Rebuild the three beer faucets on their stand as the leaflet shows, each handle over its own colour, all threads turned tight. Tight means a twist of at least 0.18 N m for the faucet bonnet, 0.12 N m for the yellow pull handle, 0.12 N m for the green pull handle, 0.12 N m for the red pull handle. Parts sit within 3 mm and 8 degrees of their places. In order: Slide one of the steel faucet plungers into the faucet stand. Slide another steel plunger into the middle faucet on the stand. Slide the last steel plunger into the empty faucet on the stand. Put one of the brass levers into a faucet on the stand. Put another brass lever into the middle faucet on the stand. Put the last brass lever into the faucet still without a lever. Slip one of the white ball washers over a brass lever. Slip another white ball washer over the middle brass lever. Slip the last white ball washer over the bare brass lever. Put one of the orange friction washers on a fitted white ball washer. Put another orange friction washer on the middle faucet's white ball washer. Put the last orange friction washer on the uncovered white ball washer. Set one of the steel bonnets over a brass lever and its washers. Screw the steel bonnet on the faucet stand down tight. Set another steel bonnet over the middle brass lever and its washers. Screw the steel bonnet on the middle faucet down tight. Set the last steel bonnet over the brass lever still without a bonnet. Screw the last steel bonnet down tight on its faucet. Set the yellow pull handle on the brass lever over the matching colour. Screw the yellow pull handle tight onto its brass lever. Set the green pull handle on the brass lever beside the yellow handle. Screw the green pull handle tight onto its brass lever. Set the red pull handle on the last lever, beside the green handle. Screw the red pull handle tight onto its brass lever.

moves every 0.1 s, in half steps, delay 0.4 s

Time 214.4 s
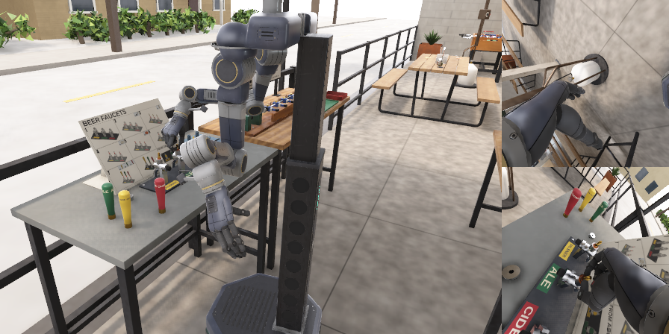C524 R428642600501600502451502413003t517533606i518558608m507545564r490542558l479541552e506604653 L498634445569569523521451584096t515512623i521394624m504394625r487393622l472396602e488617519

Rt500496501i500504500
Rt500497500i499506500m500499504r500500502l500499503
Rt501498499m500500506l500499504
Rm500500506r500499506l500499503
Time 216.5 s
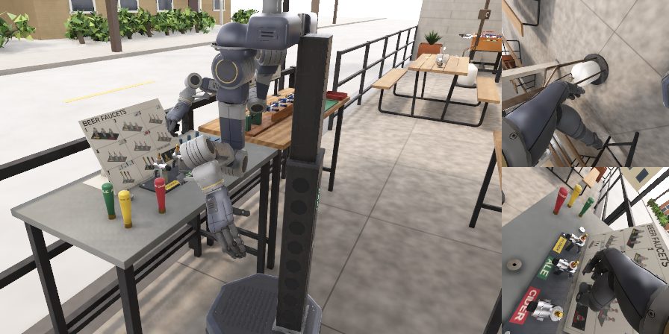C524 R430629617501600502437503422011t517529606i517565607m506543574r490540566l479539560e513602658 L498634445569569523521451584096t515512623i521394624m504394625r487393622l472396602e489617519

R504506602502528498500
R500512600502528500500
R498520598500530500500
R494528596500528500500
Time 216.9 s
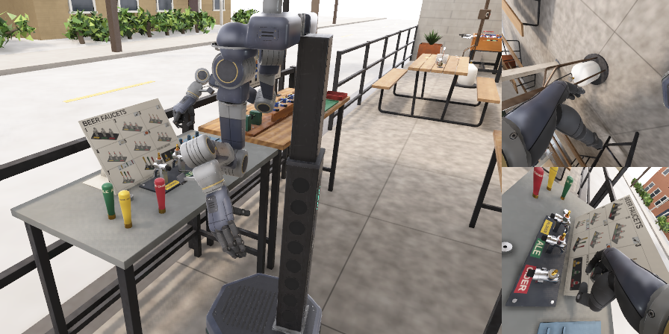C524 R431629640502600501422502438011t517529606i517565607m506543574r490540566l479539560e522602659 L498634445568569523521451584096t515512623i521394624m504394625r487393622l472396602e489617519

R488534593502528502500e499492510
R483544587502528502500e493492510
R479552581502528500500e486494507
R474560570502528500500
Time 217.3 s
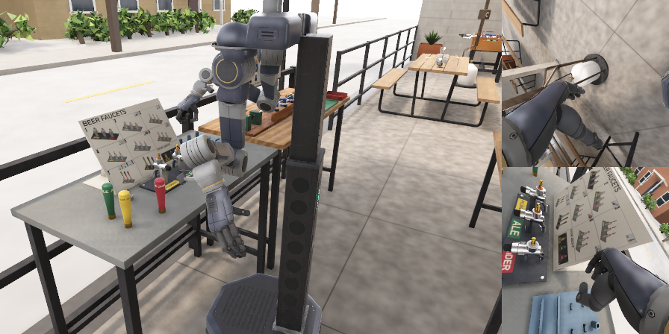C524 R431633662503600501410503457011t517529606i517565607m506543574r490540566l479539560e524601660 L498634445568569523521451584096t515512623i521394624m504394625r487393622l472396602e489617519

R470566560502528500500
R471564546502524500500
R474556532502520502500
R479544521502516502500
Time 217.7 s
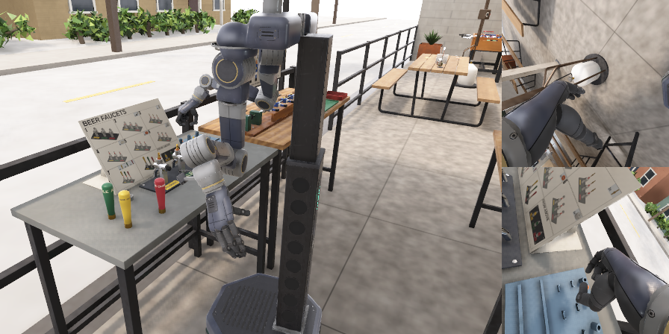C524 R425645681503600500403503477011t517529606i517565607m506543574r490540566l479539560e520599662 L498634445568569523521451584096t515512623i521394624m504394625r487393622l472396602e488617519

R483534511502512502500
R488524505502510502500
R492518503
R496508502500504500500
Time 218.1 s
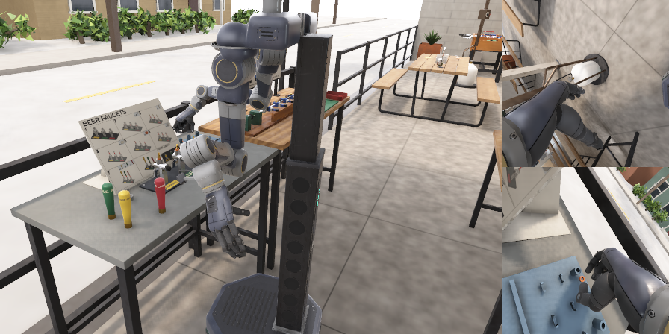C524 R420658689503600500400503493011t517529606i517565607m506543574r490540566l479539560e514599662 L498634445569569523521451584096t515512623i521394624m504394625r487393622l472396602e488617519

R498502500500502500500
hold
R502498498
hold
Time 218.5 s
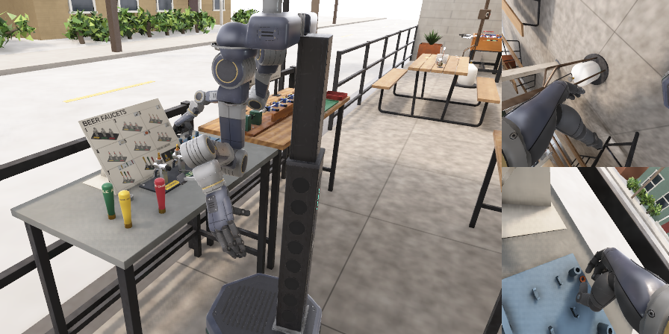C524 R417662690503600500400503498011t517529606i517565607m506543574r490540566l479539560e511599661 L498634445568569523521451584096t515512623i521394624m504394625r487393622l472396602e488617519

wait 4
R500498498
hold
hold
hold
R500506502
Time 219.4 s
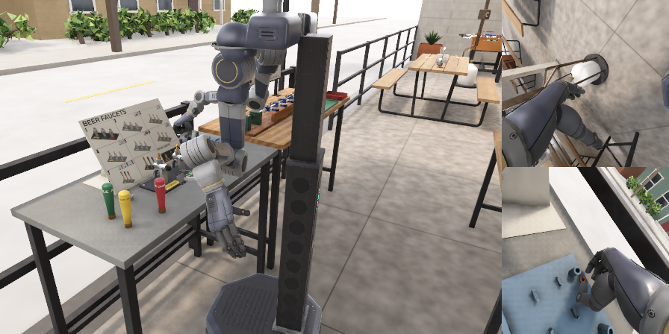C524 R417662690503600500400503498011t517529606i517565607m506543574r490540566l479539560e511599661 L498634445568569523521451584096t515512623i521394624m504394625r487393622l472396602e488617519

R496512506
R494516506
R496516504
R500514502
R500510500
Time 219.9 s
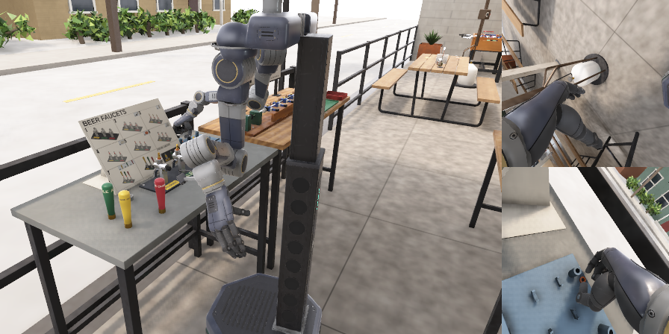C524 R417663691503600500400503498011t517529606i517565607m506543574r490540566l479539560e510599661 L498634445568569523521451584096t515512623i521394624m504394625r487393622l472396602e488617519

R500508498
R502504498
R502502498
hold
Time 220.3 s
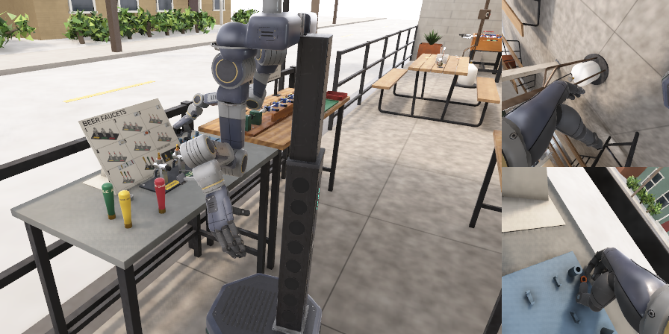C524 R416667692503600500400503498011t517529606i517565607m506543574r490540566l479539560e508599661 L498634445569569523521451584096t515512623i521394624m504394625r487393622l472396602e488617519

hold
hold
Rt500505500i500495500
hold
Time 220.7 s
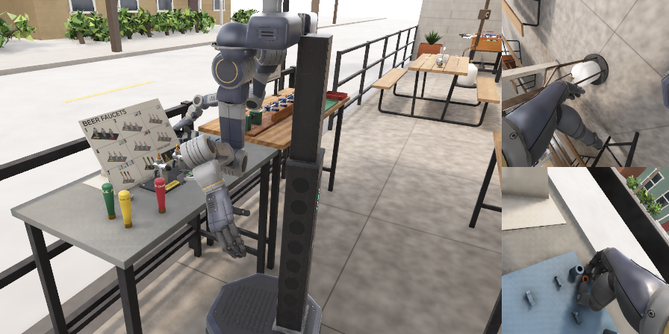C524 R416668692503600500400503499011t517529606i517565607m506543574r490540566l479539560e507599661 L498634445568569523521451584096t515512623i521394624m504394625r487393622l472396602e488617519

hold
Ri501495500
Rt500501500i501495500
Rt500502500i501495500
Rt500499499i500499499
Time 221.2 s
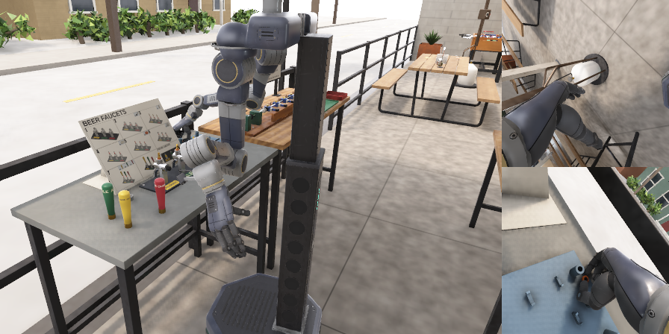C524 R416668692503600500400503499004t517533606i518562608m506543574r490540566l479539560e507599661 L498634445568569523521451584096t515512623i521394624m504394625r487393622l472396602e488617519

Rt501502498i500497498m500500498r500500497l500500498
Rm501500497l501500497
R502500500t501504498r500500497
Rt500504498i501496498m500500497r500500497l501500497
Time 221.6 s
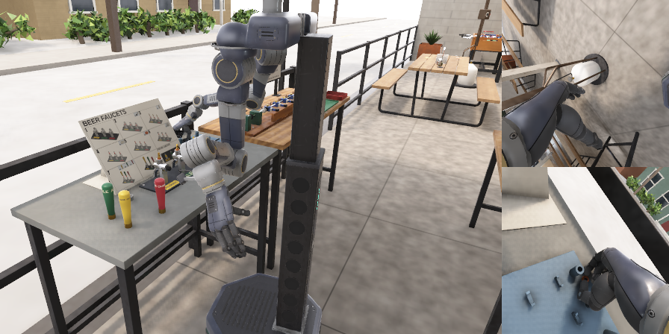C524 R415668692503600500400503499003t517533607i519558608m506543574r490540566l479539560e507599661 L498634445568569523521451584096t515512623i521394624m504394625r487393622l472396602e488617519

Rm500500497r500500497
Rm500500497r500500497l500500498
Rm500500497r500500497l500501498
hold
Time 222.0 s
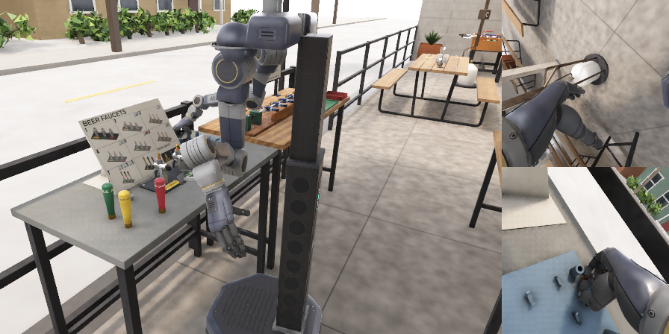C524 R416668692503600500400503498003t518533606i518559608m507543570r490540562l479539556e507599661 L498634445568569523521451584096t515512623i521394624m504394625r487393622l472396602e488617519

Rm500501497r499501498
Rl500501499
hold
Re493512484
Rr500502499e488520471
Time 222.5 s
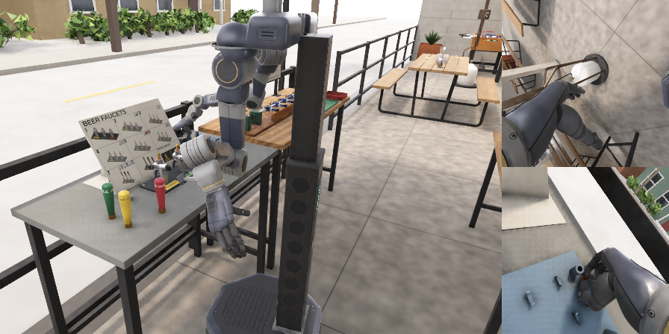C524 R416668692503600500400503499003t518533606i519559608m506543566r490540559l479540553e507599661 L498634445568569523521451584096t515512623i521394624m504394625r487393622l472396602e488617519

Re486518471
Re486514473
Re484512475
Re484512475
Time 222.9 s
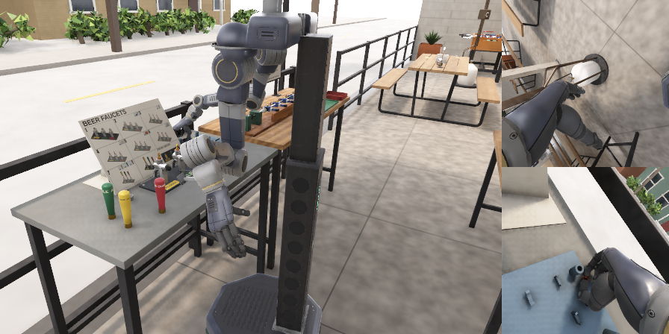C524 R416668692502600500400502499003t518533606i519559608m507544565r490541558l478541553e506601658 L498634445569569523521451584096t515512623i521394624m504394625r487393622l472396602e489617519

Re483510477
Re483508477
Re483506481
hold
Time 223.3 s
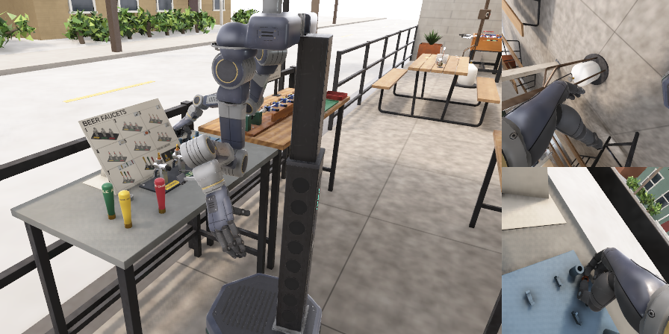C524 R416668692502600500400502499003t518533606i519559608m507544565r490543557l479541553e503604652 L498634445568569523521451584096t515512623i521394624m504394625r487393622l472396602e489617519

hold
R502496498
R502492498
R502488500
